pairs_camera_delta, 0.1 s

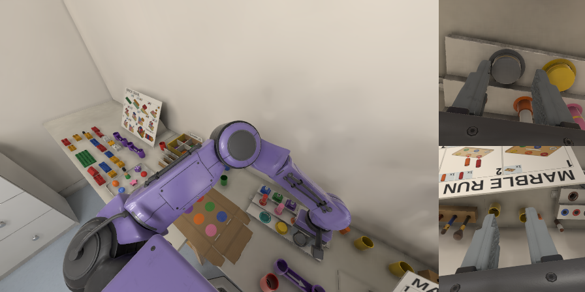R 488 236 243, -1 74 67, -91 -28 30, 33. L 300 331 537, 0 75 66, -80 -40 45, 49. Base. Head 35 42. Camera 657, 0 -74 -67

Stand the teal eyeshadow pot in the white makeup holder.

R: position x=-1 y=+0 z=+0 rotation rx=+0.0 ry=+0.0 rz=+0.1 | L: position x=-23 y=-23 z=-22 rotation rx=-0.1 ry=+0.0 rz=+0.1 | base forward=+0 left=+0 turn_left=+0.0 | head pan=-0.1 tilt=+0.0
